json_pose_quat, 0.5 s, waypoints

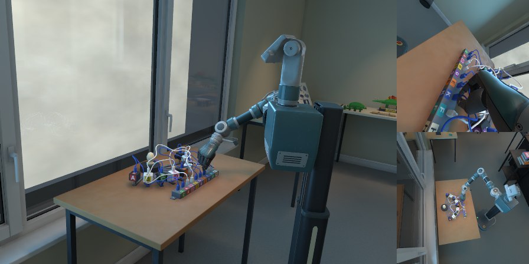R 346 -429 66, 18 -11 -98, 50 86 0, 0, tips 15 37 123, 16 56 125, 6 44 66, -10 42 59, -21 41 53. Base. Camera 281 1247 714, 6 -96 -26, -99 -8 7
{"arm": {"position": [0.346, -0.429, 0.066], "rotation": [0.100, 0.259, 0.960, -0.028], "gripper": 0.000, "thumb": [0.015, 0.037, 0.123], "index": [0.016, 0.056, 0.125], "middle": [0.006, 0.044, 0.066], "ring": [-0.010, 0.042, 0.059], "little": [-0.021, 0.041, 0.053]}, "base": [0.000, 0.000, 0.000]}

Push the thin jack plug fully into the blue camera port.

{"arm": {"position": [0.345, -0.428, 0.084], "rotation": [0.099, 0.259, 0.960, -0.031], "gripper": 0.014, "thumb": [0.015, 0.026, 0.124], "index": [0.015, 0.067, 0.125], "middle": [0.006, 0.044, 0.071], "ring": [-0.010, 0.040, 0.066], "little": [-0.021, 0.040, 0.057]}}
